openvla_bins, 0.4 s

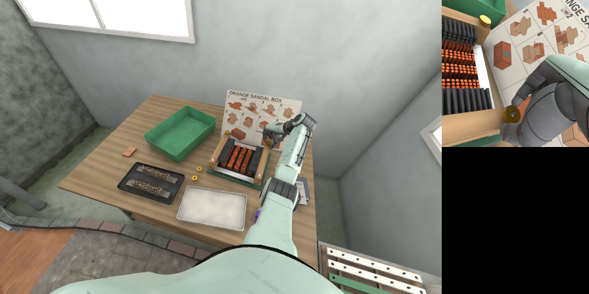R 260 -23 959, -1 65 76, -47 -68 56, 19, tips 20 30 148, 20 83 150, 8 52 89, -13 49 80. Base. Head 28 48. Camera 813, 0 -67 -74

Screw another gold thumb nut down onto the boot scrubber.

128 128 128 128 128 128 35 127 131 128 128 125 128 128 128 128 128 128 128 128 128 128 128 128
